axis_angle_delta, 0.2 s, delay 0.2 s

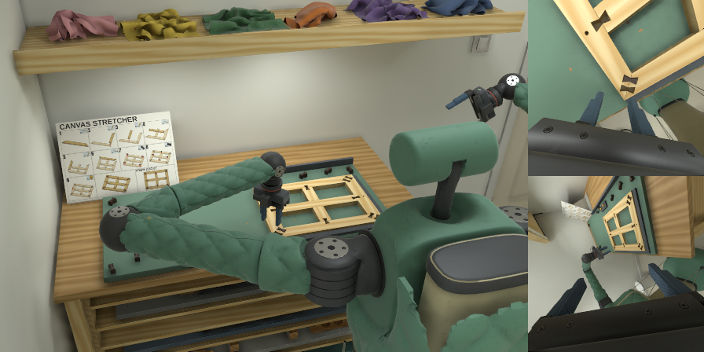R 631 -420 360, 3 86 -50, -10 -50 -86, 110. L 584 236 100, 0 0 -100, -73 -69 0, 44. Base. Camera -742 616 1168, 81 -22 -55, -25 -97 0

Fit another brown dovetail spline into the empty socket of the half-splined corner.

right position: 0.0 0.1 0.1; rotation: -0.93 -0.36 -0.01 0.2
left position: -0.8 10.8 0.5; rotation: -0.01 0.01 -1.00 6.5
base: 0.0 0.0 0.0
